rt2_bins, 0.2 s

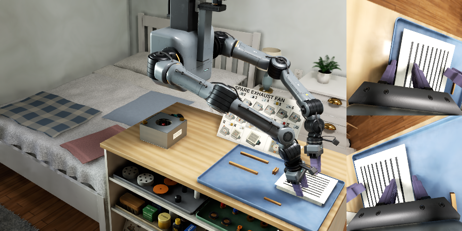R 681 -85 46, 31 26 -91, -1 -96 -28, 42. L 684 92 46, 29 -26 -92, -1 -96 27, 43. Base. Camera 993 -1444 1004, -53 73 -44, 80 60 2

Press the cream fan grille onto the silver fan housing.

0 128 130 123 128 128 128 140 128 126 123 127 127 128 139 128 128 128
